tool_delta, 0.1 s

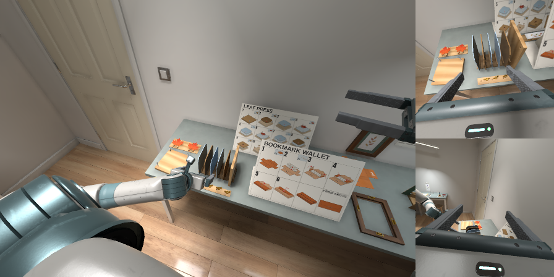R 376 258 394, -78 10 62, 62 0 78, 128. L -44 665 457, 23 70 68, 95 0 -32, 128. Base. Camera 833, 0 70 72, 100 0 0

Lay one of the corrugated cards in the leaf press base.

R500500500500500500500 L500500505 B500500500
